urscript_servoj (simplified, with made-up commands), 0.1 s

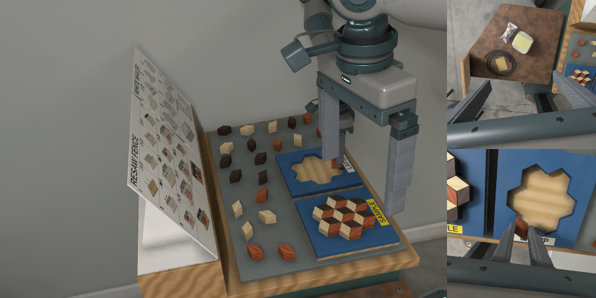R joints 69 79 -115 141 -132 67 -93, 287 -377 95, 0 0 -100, -26 -97 0, 26. L joints 121 31 -102 81 -65 98 -130, 646 197 550, 0 0 -100, 0 -100 0, 128. Torso joints 925. Base. Camera 965 610 955, -26 -79 -56, -91 39 -13
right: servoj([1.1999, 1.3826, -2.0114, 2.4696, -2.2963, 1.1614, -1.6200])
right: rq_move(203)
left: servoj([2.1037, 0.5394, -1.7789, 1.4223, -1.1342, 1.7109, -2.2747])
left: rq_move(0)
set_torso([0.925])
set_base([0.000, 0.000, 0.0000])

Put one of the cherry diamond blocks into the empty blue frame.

right: servoj([1.1889, 1.3765, -2.0156, 2.4618, -2.3098, 1.1530, -1.6142])
right: rq_move(227)
set_base([0.000, 0.000, 0.0005])
